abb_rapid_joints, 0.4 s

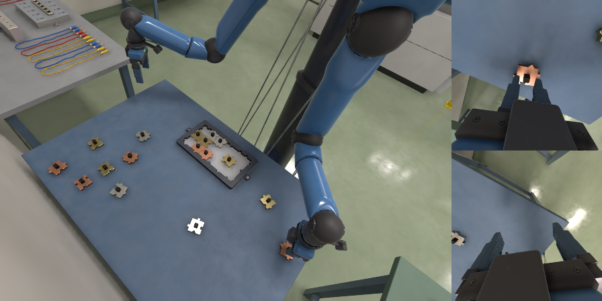R joints 20 19 95 0 -114 6, 512 -370 127, 0 0 -100, -44 -90 0, 94. L joints 59 -4 110 0 -106 -106, 248 495 50, 0 0 -100, -73 -68 0, 28. Torso joints 762. Base. Camera 594 519 791, -32 -48 -81, -91 40 12
T_ROB_R: MoveAbsJ [19.7,19.3,94.6,0.1,-114.3,6.3], vmax, fine, tool0;
T_ROB_R: g_MoveTo 94.0;
T_ROB_L: MoveAbsJ [59.0,-4.2,110.2,0.1,-106.1,-106.1], vmax, fine, tool0;
T_ROB_L: g_MoveTo 27.6;
Set_torso [761.8];
Set_base [0.0,0.0,0.0];

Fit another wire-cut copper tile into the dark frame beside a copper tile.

T_ROB_L: MoveAbsJ [59.0,-4.6,106.7,0.1,-102.2,-106.1], vmax, fine, tool0;
T_ROB_L: g_MoveTo 22.6;
Set_base [0.1,0.2,0.0];
